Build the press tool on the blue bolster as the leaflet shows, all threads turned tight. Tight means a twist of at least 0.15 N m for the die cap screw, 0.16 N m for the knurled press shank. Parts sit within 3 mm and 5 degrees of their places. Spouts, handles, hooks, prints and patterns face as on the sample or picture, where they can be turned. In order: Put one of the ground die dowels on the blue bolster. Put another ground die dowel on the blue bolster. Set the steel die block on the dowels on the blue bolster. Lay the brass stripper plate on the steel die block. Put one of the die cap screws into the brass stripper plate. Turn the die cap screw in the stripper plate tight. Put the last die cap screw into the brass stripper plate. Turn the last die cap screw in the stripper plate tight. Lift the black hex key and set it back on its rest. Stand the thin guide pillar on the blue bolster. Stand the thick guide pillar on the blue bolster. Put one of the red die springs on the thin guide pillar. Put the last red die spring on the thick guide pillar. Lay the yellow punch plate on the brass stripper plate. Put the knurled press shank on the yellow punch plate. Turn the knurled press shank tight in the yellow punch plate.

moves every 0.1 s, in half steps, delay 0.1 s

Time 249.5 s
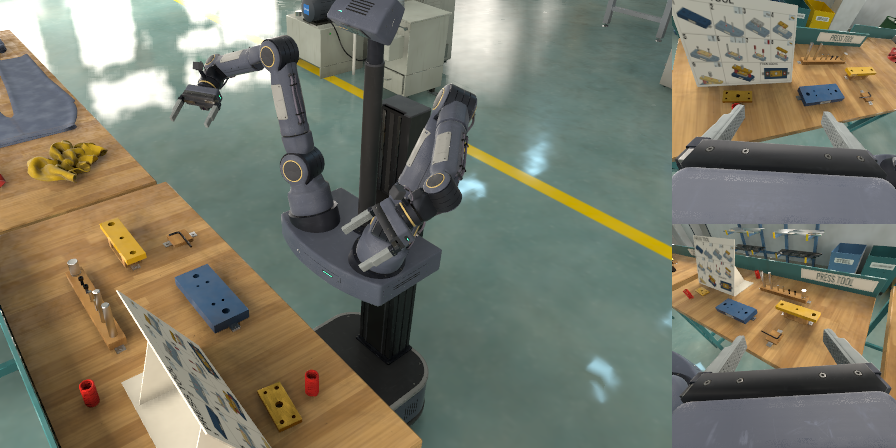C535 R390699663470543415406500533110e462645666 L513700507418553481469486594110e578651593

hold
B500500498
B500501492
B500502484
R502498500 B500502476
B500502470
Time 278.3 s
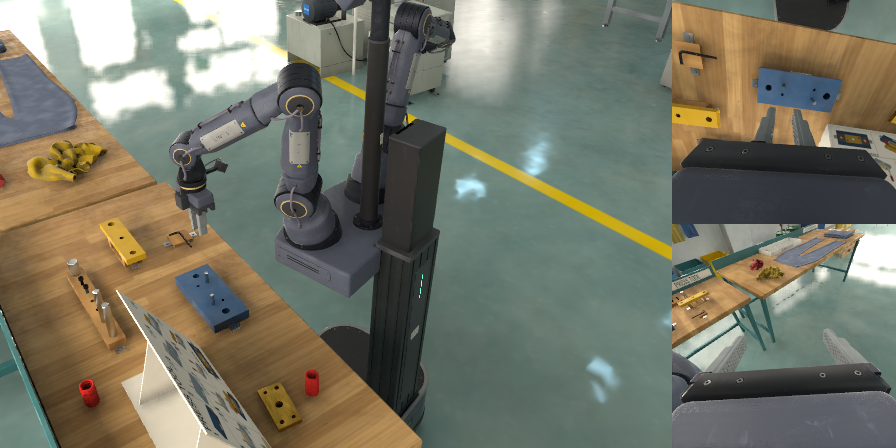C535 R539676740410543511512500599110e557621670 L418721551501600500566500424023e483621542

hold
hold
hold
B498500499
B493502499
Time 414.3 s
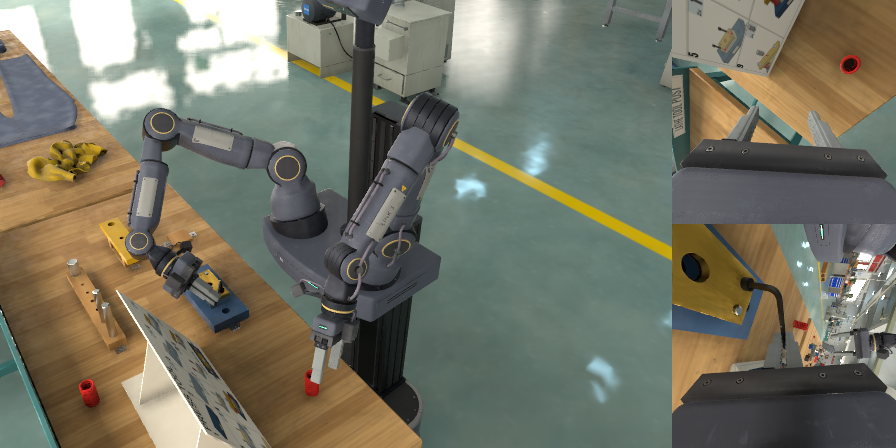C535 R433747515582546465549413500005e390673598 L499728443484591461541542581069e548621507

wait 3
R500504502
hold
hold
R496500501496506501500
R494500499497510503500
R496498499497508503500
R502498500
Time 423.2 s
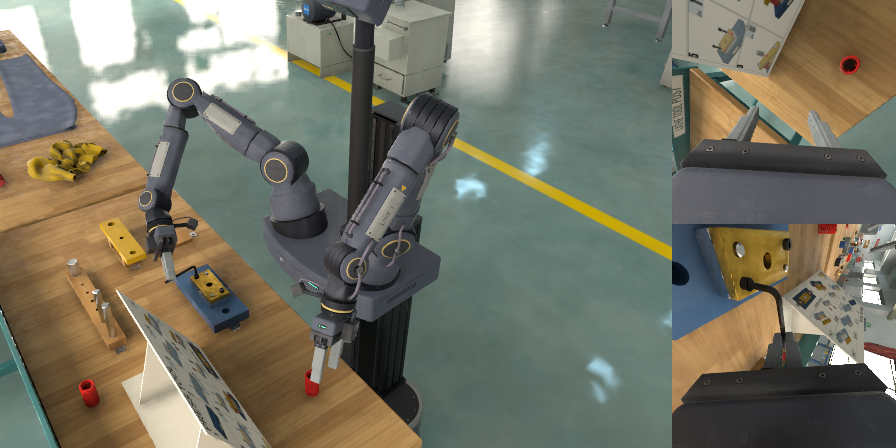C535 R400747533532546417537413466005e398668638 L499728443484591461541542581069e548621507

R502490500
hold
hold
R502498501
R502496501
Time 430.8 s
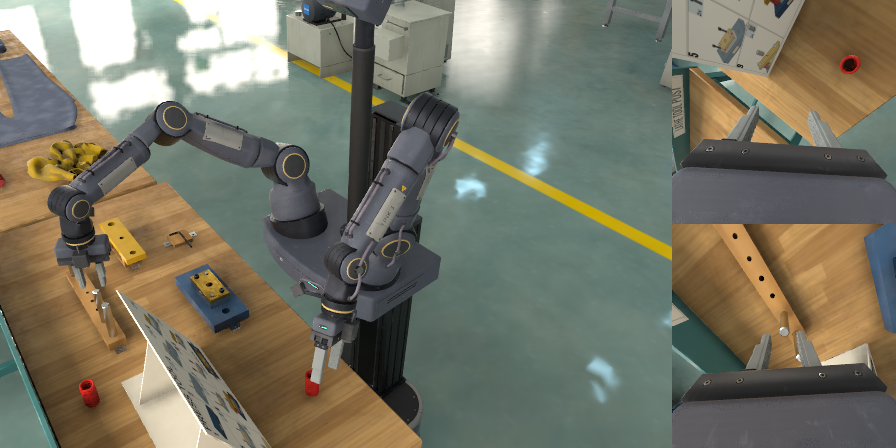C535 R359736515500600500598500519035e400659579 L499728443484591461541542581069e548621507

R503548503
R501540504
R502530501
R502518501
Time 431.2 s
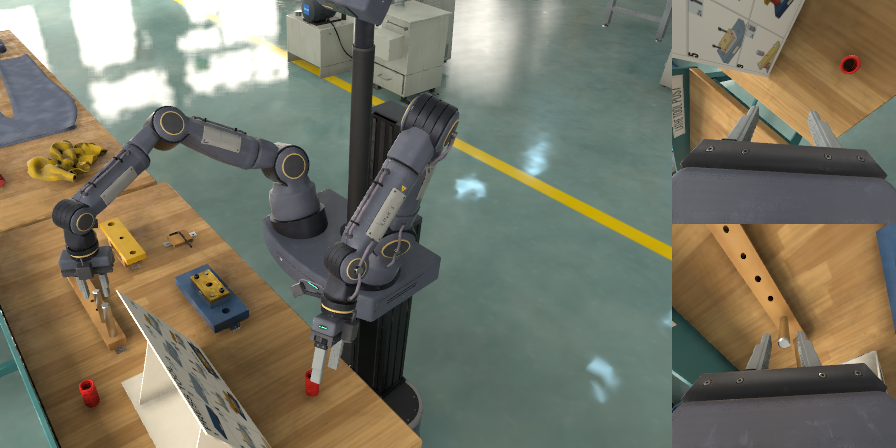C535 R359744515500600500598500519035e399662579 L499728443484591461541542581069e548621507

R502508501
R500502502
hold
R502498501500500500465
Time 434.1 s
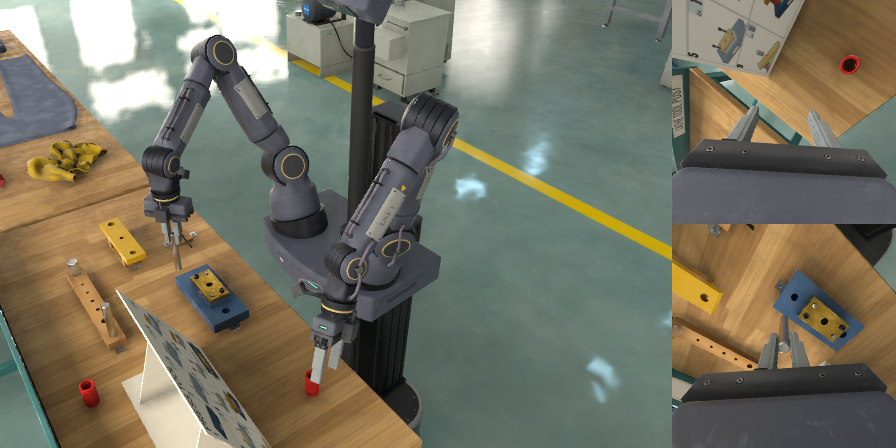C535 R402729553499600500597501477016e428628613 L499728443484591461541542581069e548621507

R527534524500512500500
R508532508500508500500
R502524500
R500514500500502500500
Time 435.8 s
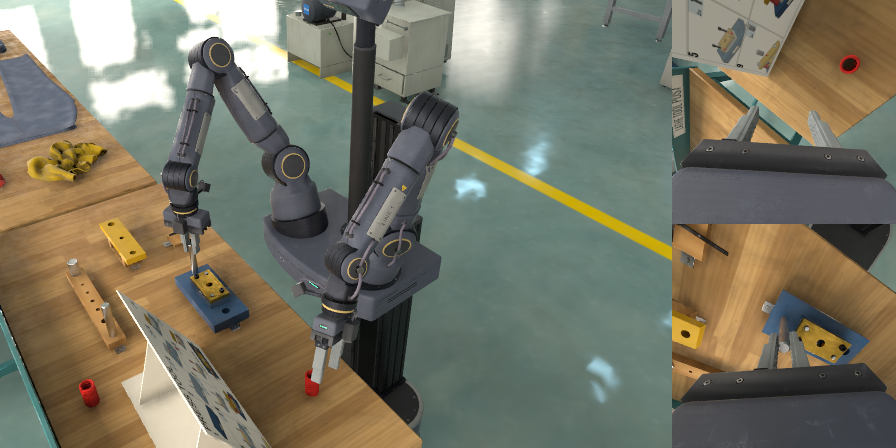C535 R409742558500600501594501467016e424630611 L499728443484591461541542581069e548621507

R501532506
R501534506
R501534506500500498500
R501534506
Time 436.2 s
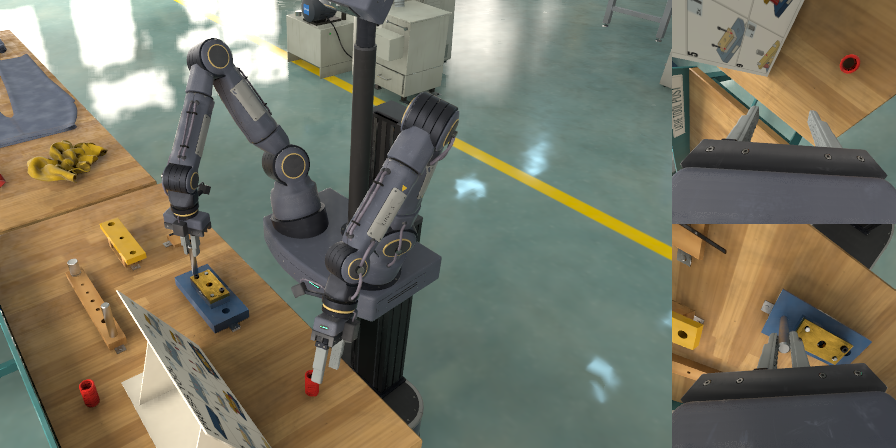C535 R409744557500600501595501467016e423630610 L500728443484591461541542581069e548621507

R501532506
R501530504
R501526504
R501516506
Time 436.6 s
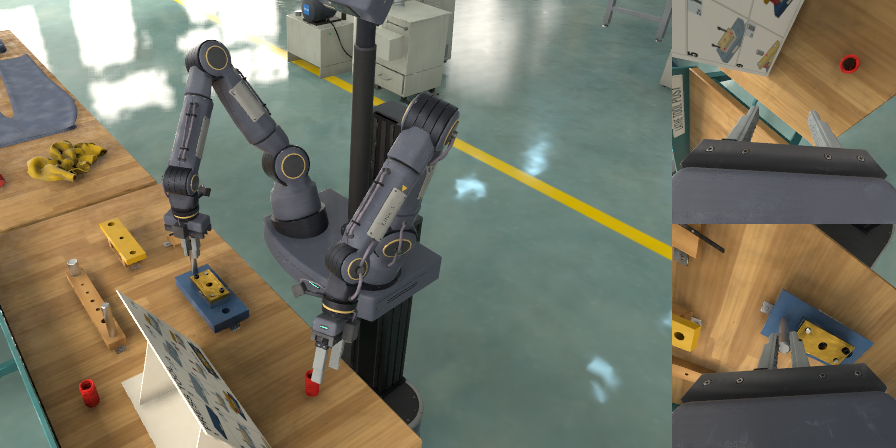C535 R409746557500600501595501467016e422631609 L500728443484591461541542581069e548621507

R501506506
R501500506
R501496504
R503494503
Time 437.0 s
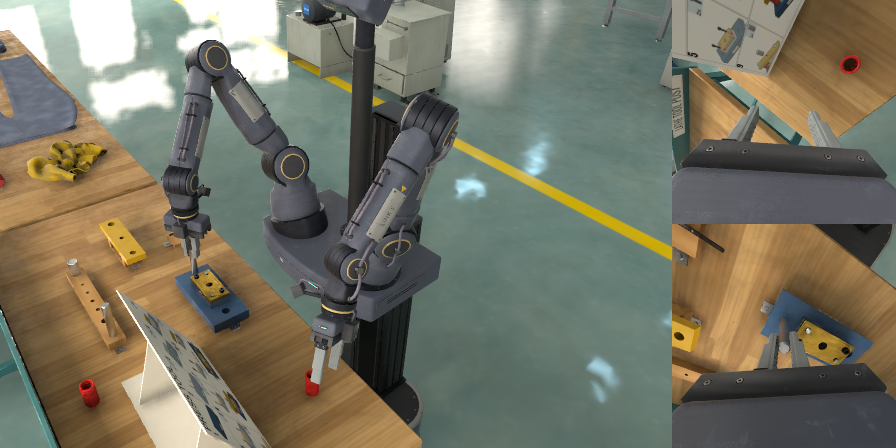C535 R409746557500600500595500467016e423631610 L499728443484591461541542581069e548621507

hold
hold
R503496505
R504500507
R504502507
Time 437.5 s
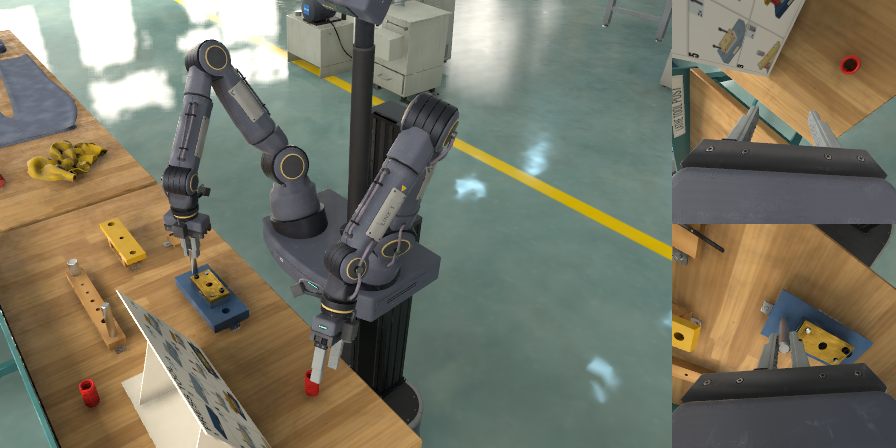C535 R409746558500600500595500467016e423630610 L499728443484591461541542581069e548621507

R506504509
hold
R504504507
R503500505
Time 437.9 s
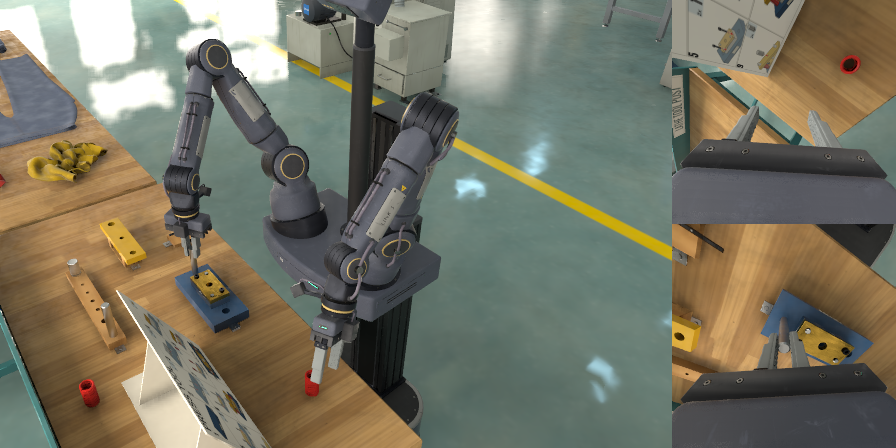C535 R409746558499600499595500467016e423630610 L499728443484591461541542581069e548621507

R500498502
hold
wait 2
R503500503502500500515
hold
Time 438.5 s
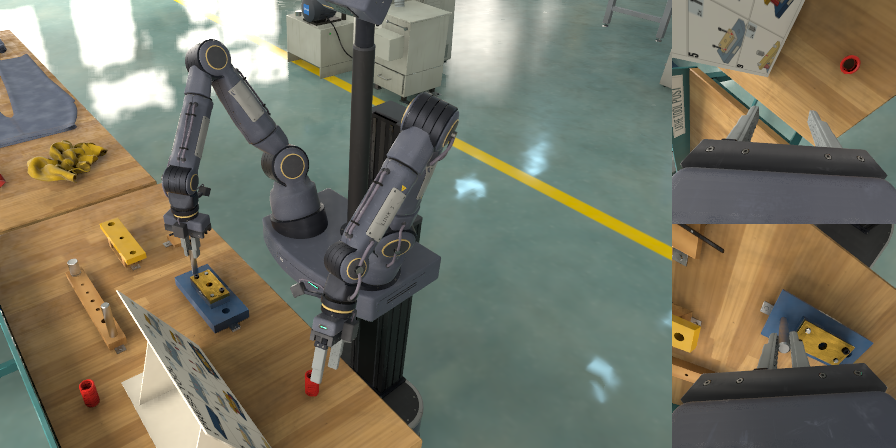C535 R409746558500600500594500467016e423630610 L499728443484591461541542581069e548621507

hold
R500498502
hold
hold
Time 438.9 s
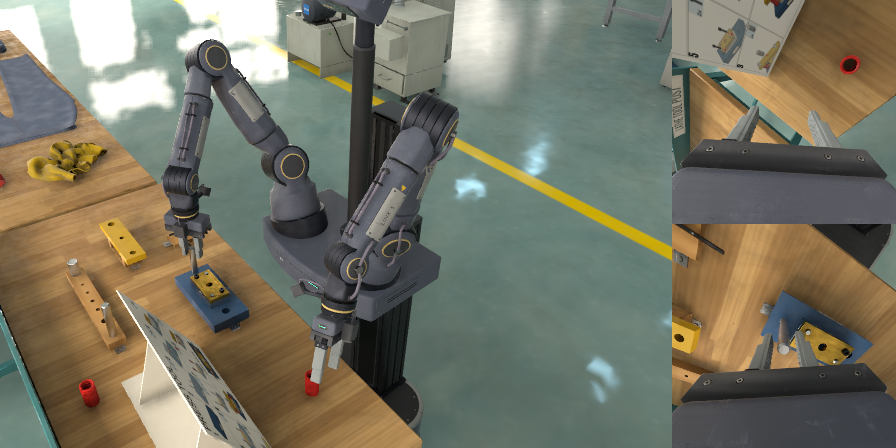C535 R409746558500600501594500467031e423631610 L499728443484591461541542581069e548621507

hold
hold
R502476501
R500448500
R493424489500508500500
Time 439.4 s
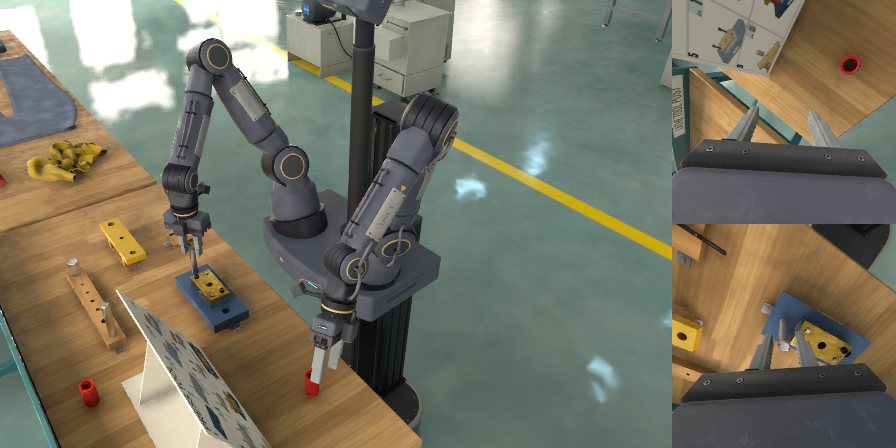C535 R409742558500600501595500467031e423630611 L499728443484591461541542581069e548621507

R484422475500518500507
R462452447500522500500
R444486423498522500500
R433508409500522500500
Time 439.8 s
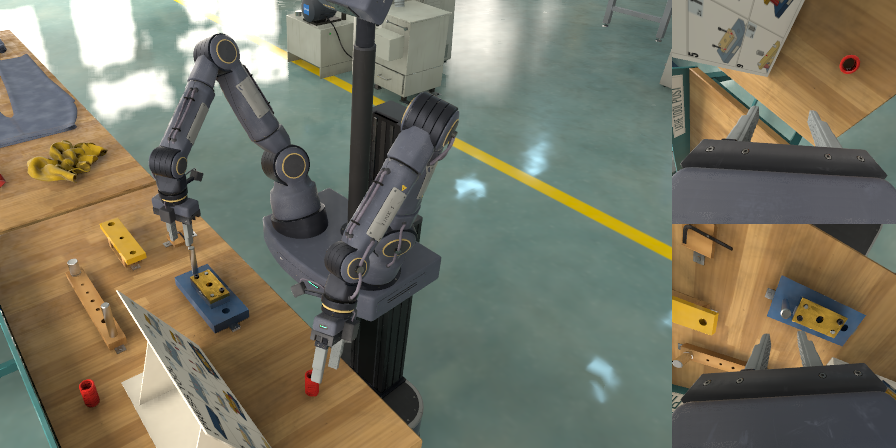C535 R403730550500600501590500456038e427628612 L499728443484591461541542581069e548621507

R432512408500524500500
R434510409498524500500
R434510409499522502500e453552425
R435508411499522502500
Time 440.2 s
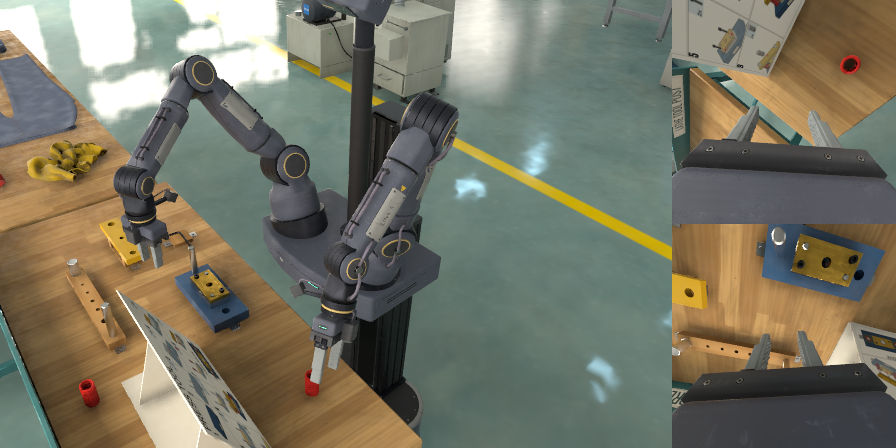C535 R391732533501600501582499443038e416636597 L499728443484591461541542581069e548621507

R435510411499522502500
R438508416499522502500
R445508425499518502500
R457504441498514500500
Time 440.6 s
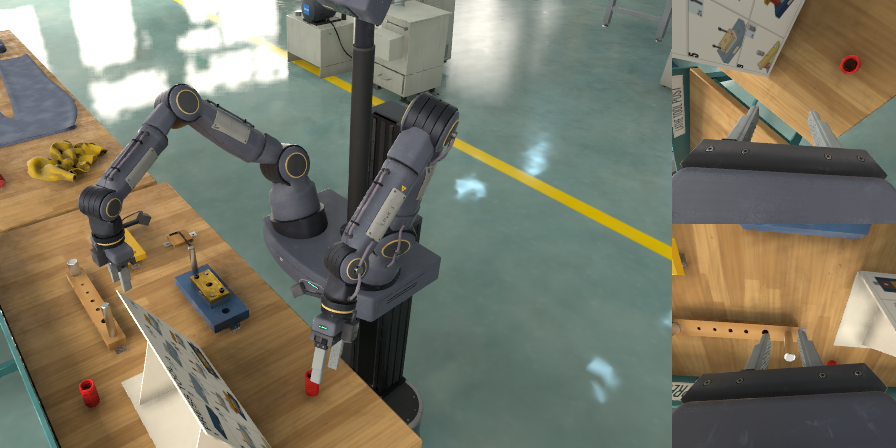C535 R375734512500600500571500430038e408648580 L499728443484591461541542581069e548621507

R470504460498510500500
R482500476500508502500
R488500484
R494500493498502500500
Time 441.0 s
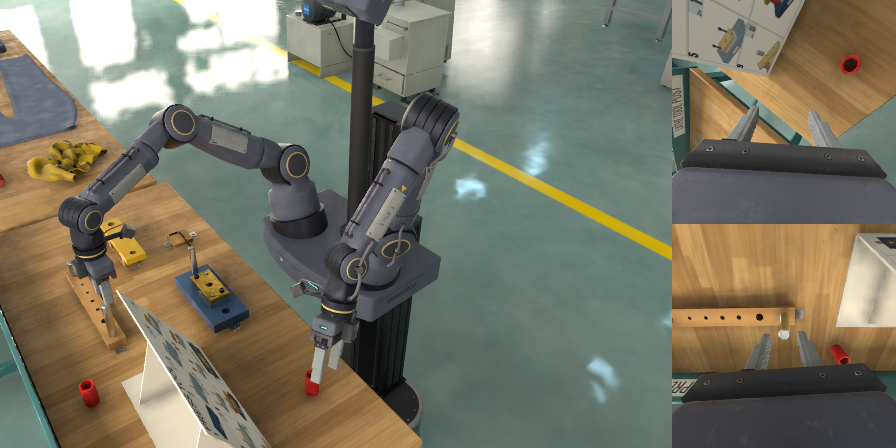C535 R369735504500600501566500425038e407657570 L499728443484591461541542581069e548621507

hold
hold
hold
R500518502
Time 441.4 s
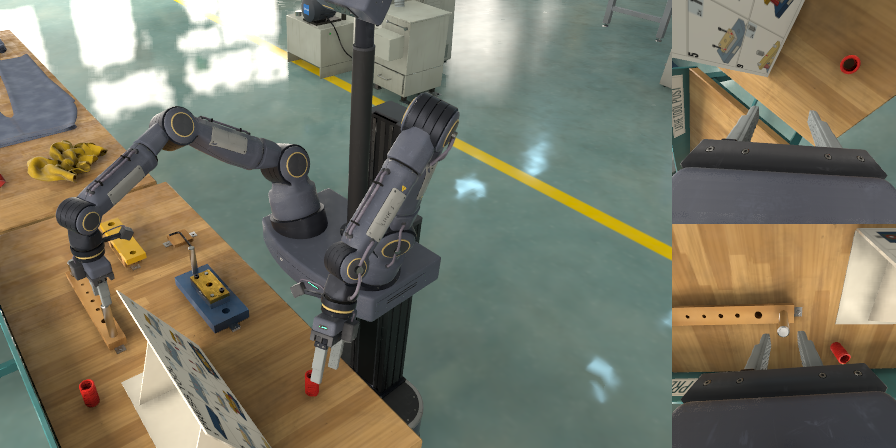C535 R369735503500600500566500425038e406658569 L499728443484591461541542581069e548621507

R500540502
R501550504
R501540504
R500528502
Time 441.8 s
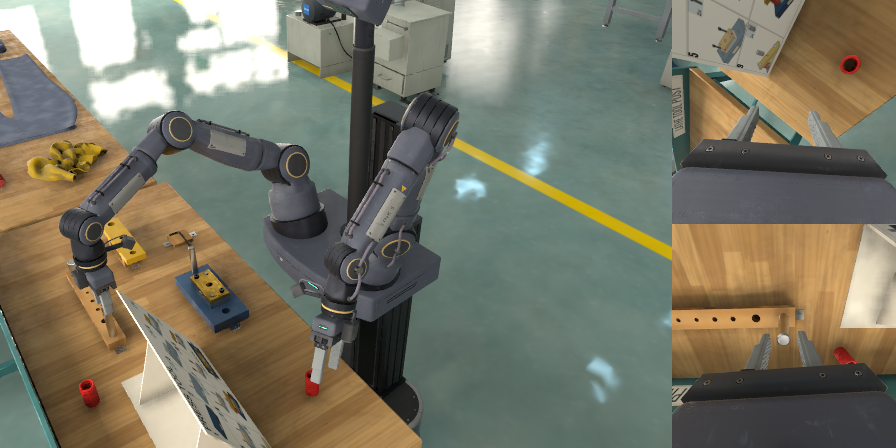C535 R369742503500600500566500425038e405660569 L499728443484591461541542581069e548621507

R500518502
hold
hold
R502498501
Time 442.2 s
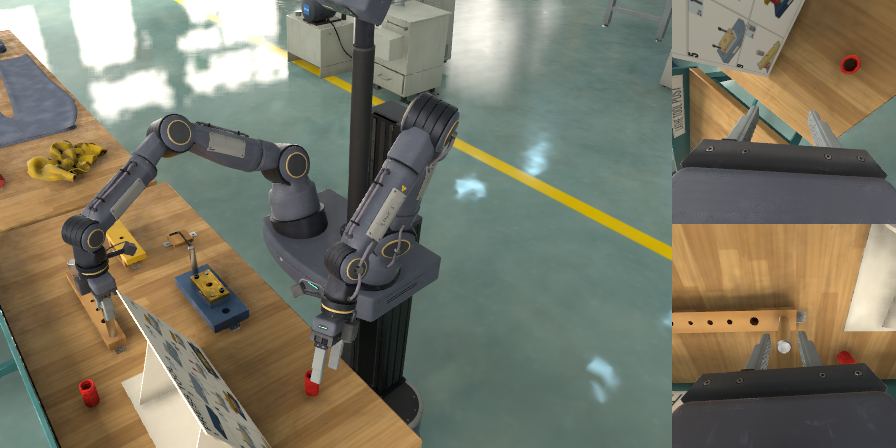C535 R368747503500600500566500424038e404662568 L499728443484591461541542581069e548621507

R502498501500500500462
hold
hold
hold
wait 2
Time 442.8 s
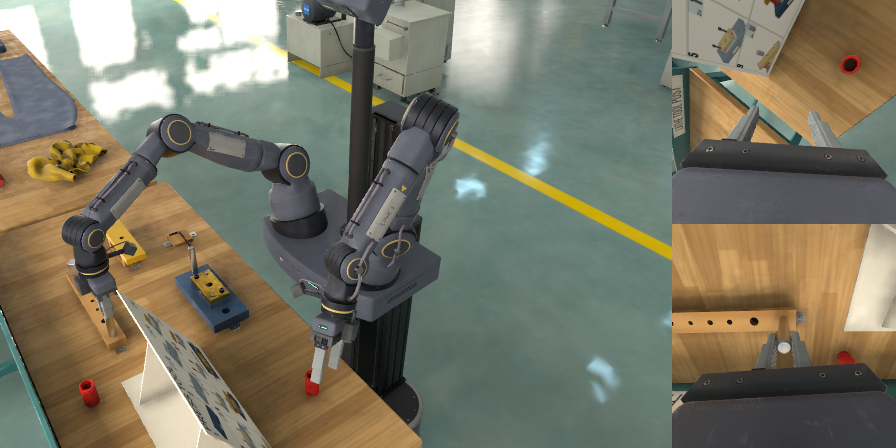C535 R369747503500600500566500424019e404662568 L499728443484591461541542581069e548621507

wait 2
R500476502
R505452503500502500500
R520430507500510502500
R541426515500516502500
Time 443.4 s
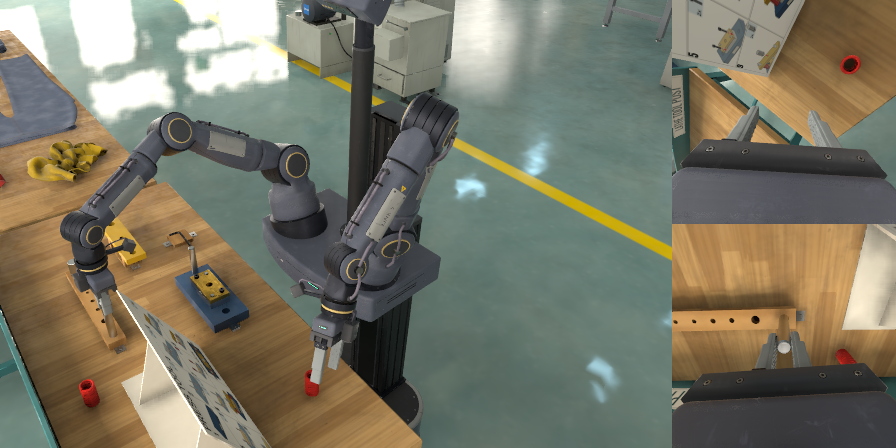C535 R369743503500600500565500424019e405660569 L499728443484591461541542581069e548621507

R570446524500520500500e525442535
R592474531500520498500
R603488534500518500500
R605488534500518500500
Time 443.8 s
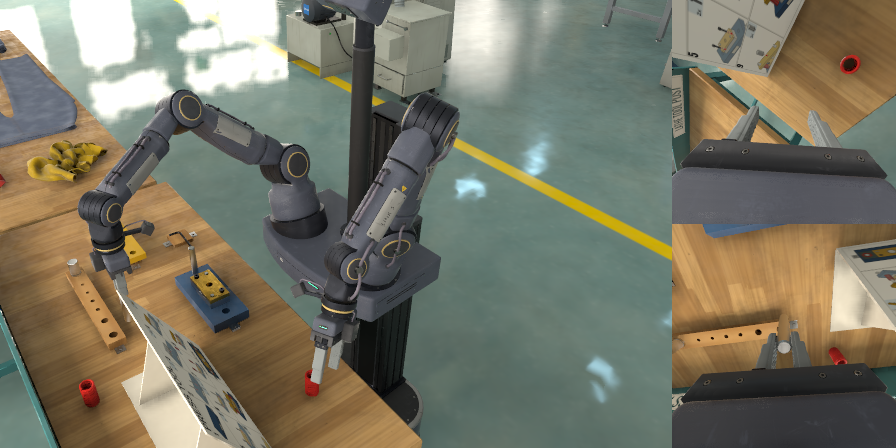C535 R382732507500600500555500416019e411648576 L499728443484591461541542581069e548621507

R605488534500520500500
R605488534500520498500
R603486534500518498500
R605486534500518500500
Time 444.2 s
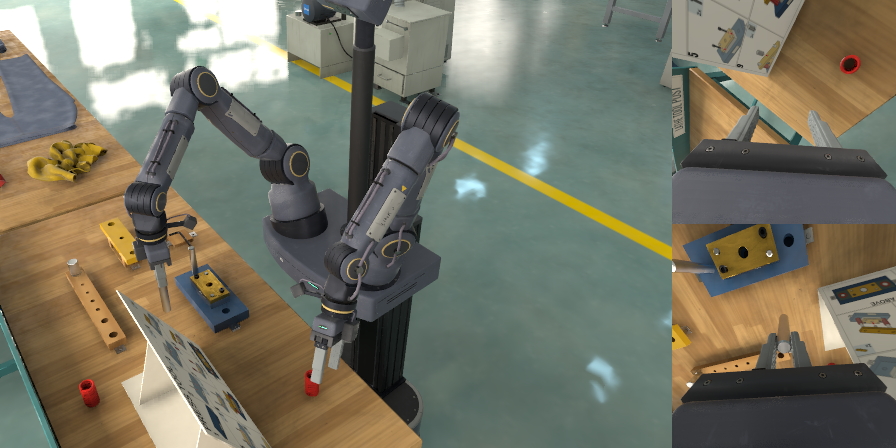C535 R404731514500600500542500409019e420636582 L499728443484591461541542581069e548621507

R603488534500518500500
R605492534500520500500
R585506529500520498500
R567520521500518498500
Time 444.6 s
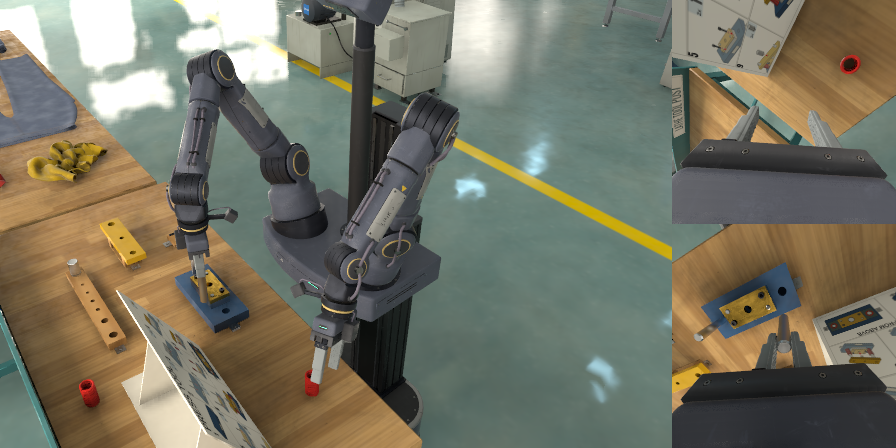C535 R423729520499600500531500405019e430628588 L499728443484591461541542581069e548621507

R538530513500514500500
R512532507500508500500
R501526504e488512484
R500516502
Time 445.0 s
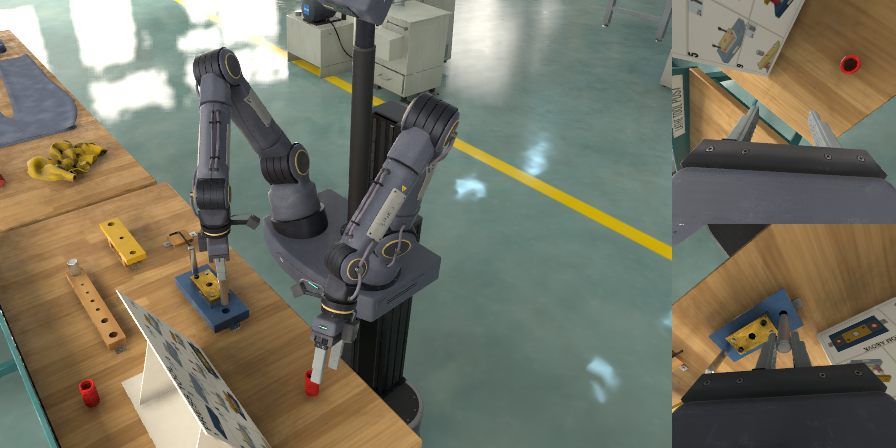C535 R435735524500600499520499402019e432628586 L499728443484591461541542581069e548621507

R500506502500500500500
R500500502
hold
hold
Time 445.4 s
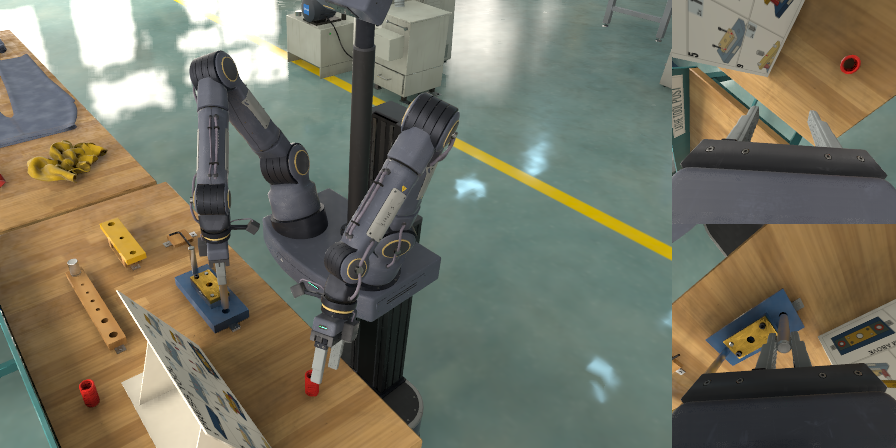C535 R435737524500600500519500402019e431629584 L499728443484591461541542581069e548621507

R500508502
R499516504
R499518504
R501514504
R500516502
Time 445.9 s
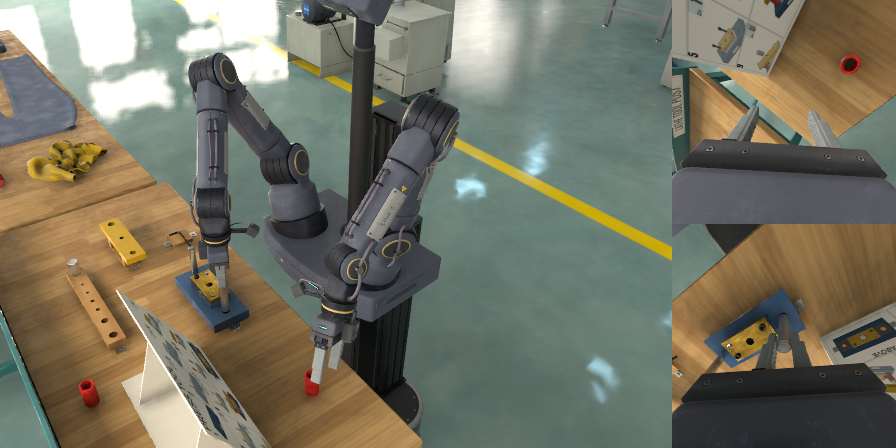C535 R435740524500600500519500402019e430630583 L499728443484591461541542581069e548621507

R500518502
R500522502
R500530502
R500530502
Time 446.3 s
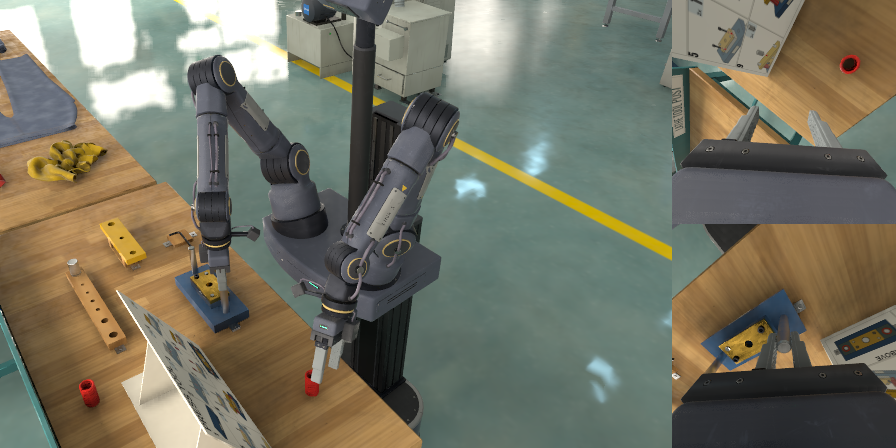C535 R435742524500600500519500402019e430630581 L499728443484591461541542581069e548621507

R500532502500500498500
R500530502
R501528504
R501528504
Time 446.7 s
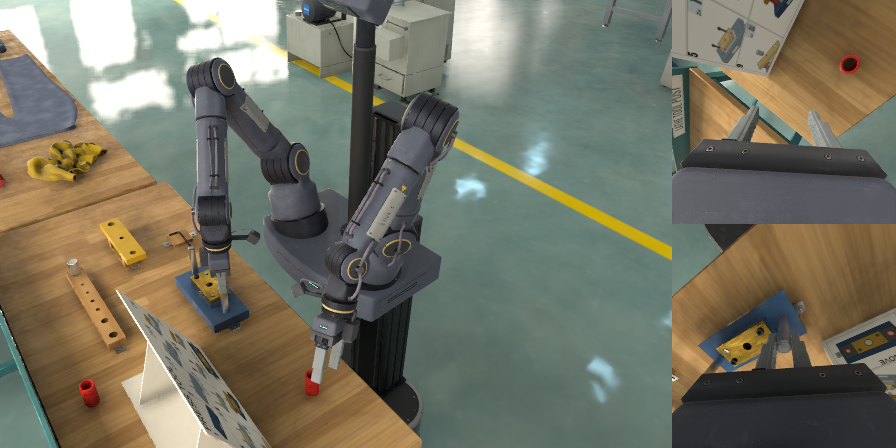C535 R435745524500600500519500402019e429631579 L499728443484591461541542581069e548621507

R501528504
hold
R500524502
R500516502
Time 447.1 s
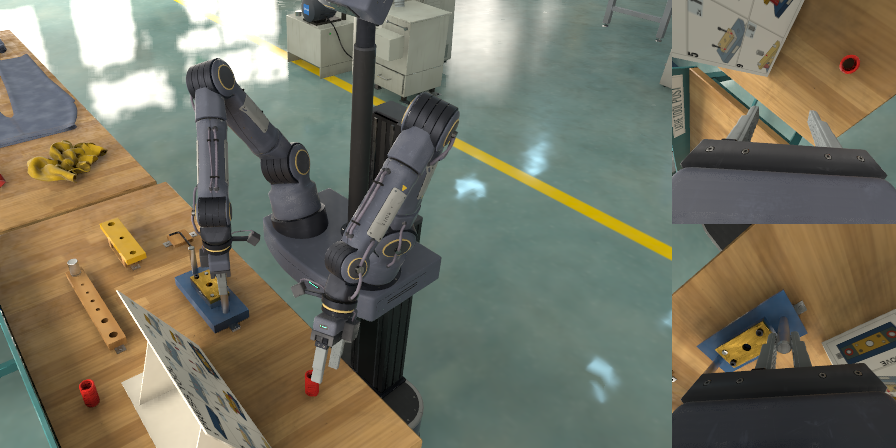C535 R435746524500600500519500402019e429632579 L499728443484591461541542581069e548621507

R501506504
R501500504
R500496502
R500494502
hold
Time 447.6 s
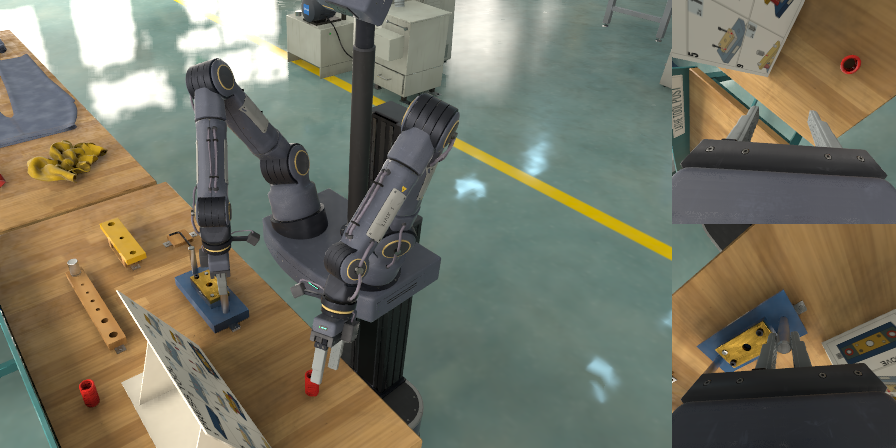C535 R435746524500600500519500402019e429632579 L499728443484591461541542581069e548621507

hold
R500496502500500500515
hold
hold
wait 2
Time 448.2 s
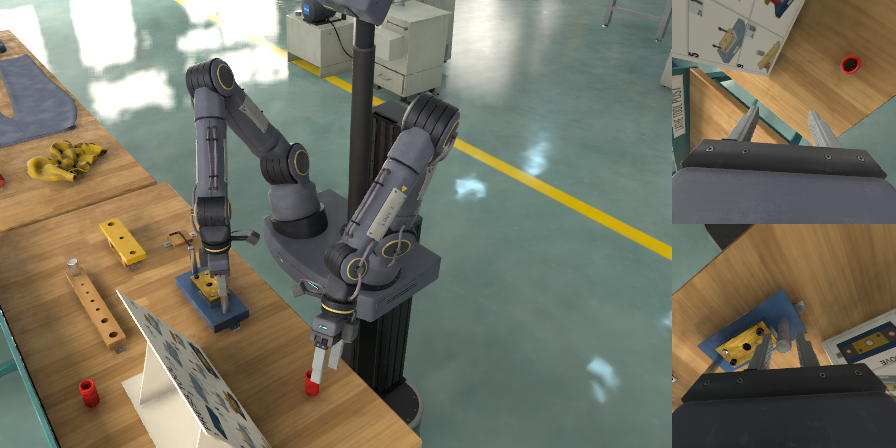C535 R435745524500600500519500402033e429631579 L499728443484591461541542581069e548621507

hold
hold
hold
R501500504
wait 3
R500476502
R499448502498498500500
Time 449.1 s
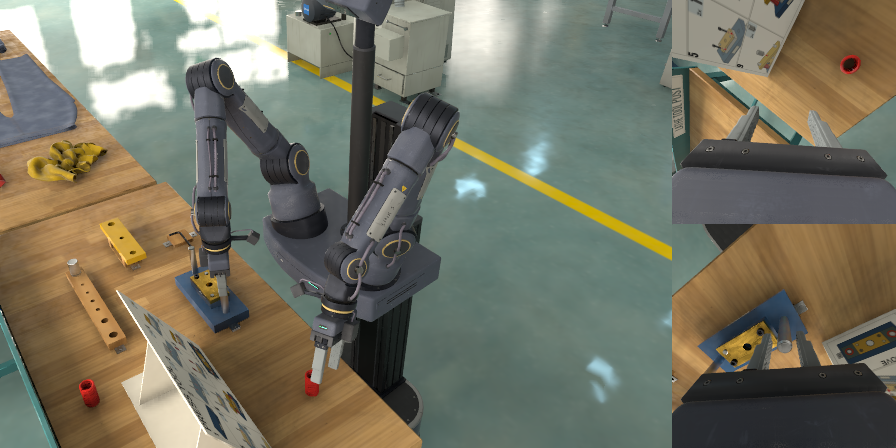C535 R435745524500600500519500402034e429631579 L499728443484591461541542581069e548621507

R489424498495490505500
R473420492492480508520
R439446480490472511500
R405480472488472511500
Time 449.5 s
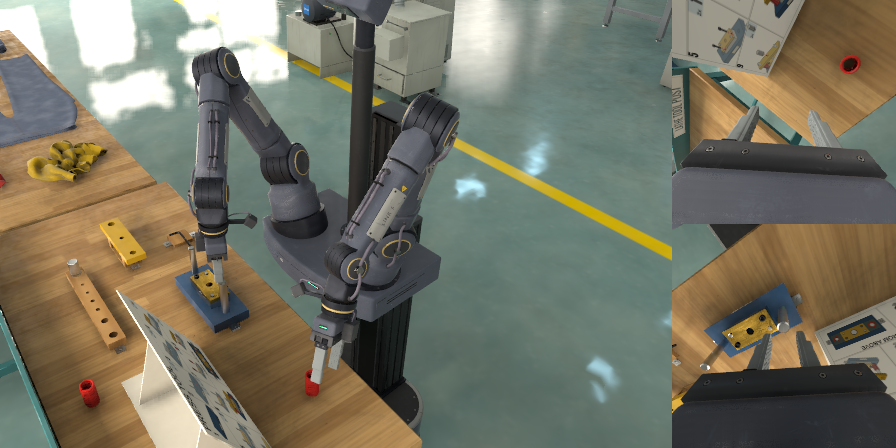C535 R432732523497600497527497404034e432627588 L499728443484591461541542581069e548621507

R389498467488470511500
R387500466488470511500
R389498467488470511500e454528499
R391498467487470514500
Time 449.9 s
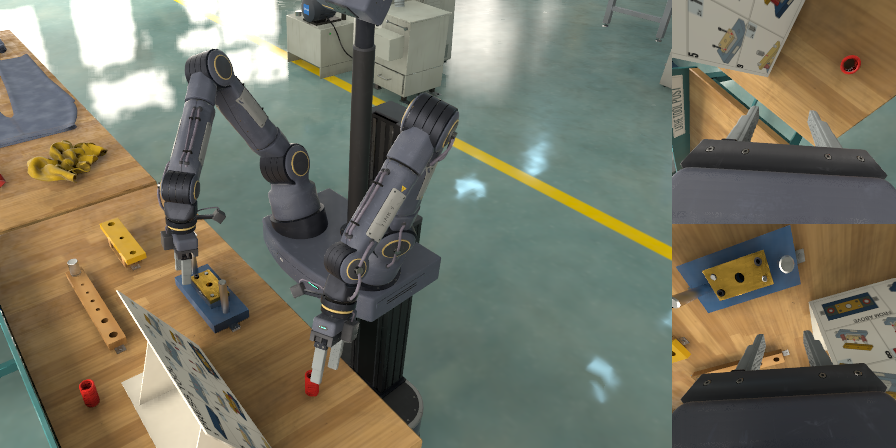C535 R410729516492599487547493412054e426630590 L499728443484591461541542581069e548621507

R391500465487470514500
R391500459487470514500
R397504451487468514500
R408510442485466514500
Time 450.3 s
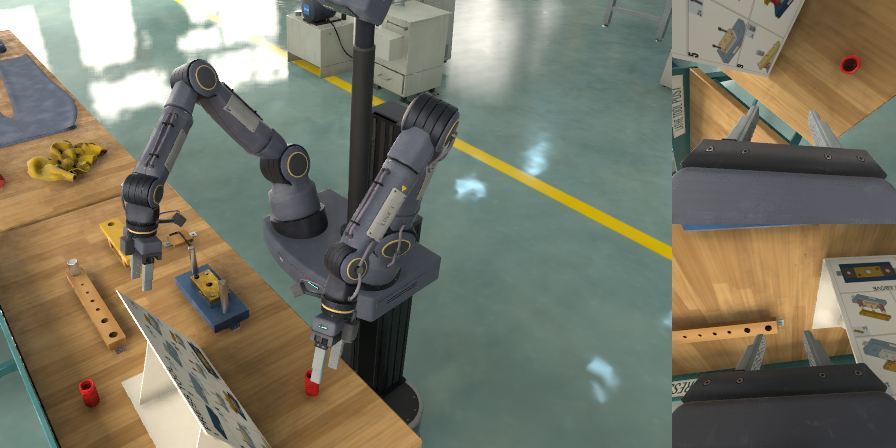C535 R387729508487596476566491425054e416637589 L499728443484591461541542581069e548621507

R426518432485466514500
R438524423485464514500
R458530412485464514500
R477536405485466514500
